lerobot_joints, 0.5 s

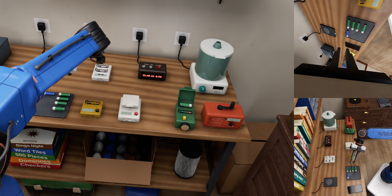R joints -30 -7 106 46 74 62, 622 347 187, -20 68 -71, -72 -59 -36, 22. Camera 280 -455 789, 56 51 -66, 73 -68 9
{"j1.pos": -29.9, "j2.pos": -6.6, "j3.pos": 105.6, "j4.pos": 45.6, "j5.pos": 74.2, "j6.pos": 62.4, "grip.pos": 17}

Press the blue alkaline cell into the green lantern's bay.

{"j1.pos": -52.8, "j2.pos": -4.5, "j3.pos": 108.4, "j4.pos": 4.1, "j5.pos": 57.4, "j6.pos": 95.3, "grip.pos": 17}
